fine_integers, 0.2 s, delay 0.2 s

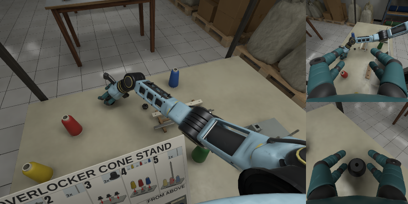R 667 20 45, 47 59 -66, 78 -63 0, 50, tips 19 -33 131, 19 33 131, -19 33 131, -19 -33 131. L 409 184 437, 28 -82 -49, -95 -31 -3, 62, tips 19 39 131, 19 -39 131, -19 -39 131, -19 39 131. Base. Camera 126 -24 602, 59 -22 -78, -35 -94 0
66741,2032,4527,-23248,-11113,-10517,4972,1851,-3302,13086,1857,3290,13122,-1857,3269,13110,-1857,-3270,13095,40890,18355,43749,18575,-13732,11121,6190,1856,3879,13127,1857,-3931,13065,-1857,-3931,13065,-1857,3933,13065,0,0,0

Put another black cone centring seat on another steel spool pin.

66811,2176,4263,-23251,-11115,-10495,4051,1851,-3002,12986,1857,2790,13022,-1857,2769,13010,-1857,-2770,12995,40840,18317,43771,18568,-13736,11122,6210,1856,3889,13125,1857,-4001,13144,-1857,-4001,13144,-1857,4002,13144,-1,2,1
